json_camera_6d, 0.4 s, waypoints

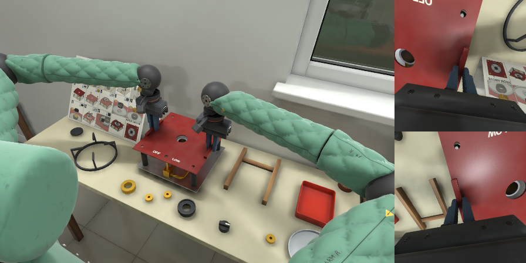R 52 54 897, -2 78 63, -89 -30 35, 12. L -168 -21 984, -1 78 63, -89 -30 35, 12. Base. Camera 731, 2 -78 -63
{"right": {"position": [0.052, 0.054, 0.897], "rotation": [-0.462, 0.549, -0.696, -0.887, -0.302, 0.350], "gripper": 0.012}, "left": {"position": [-0.168, -0.021, 0.984], "rotation": [-0.463, 0.555, -0.691, -0.886, -0.301, 0.351], "gripper": 0.012}, "base": [0.000, 0.000, 0.000]}

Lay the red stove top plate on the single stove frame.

{"right": {"position": [0.053, 0.058, 0.900], "rotation": [-0.456, 0.554, -0.697, -0.890, -0.299, 0.345], "gripper": 0.000}, "left": {"position": [-0.167, -0.017, 0.986], "rotation": [-0.457, 0.554, -0.695, -0.889, -0.297, 0.348], "gripper": 0.000}, "base": [0.000, 0.000, 0.000]}
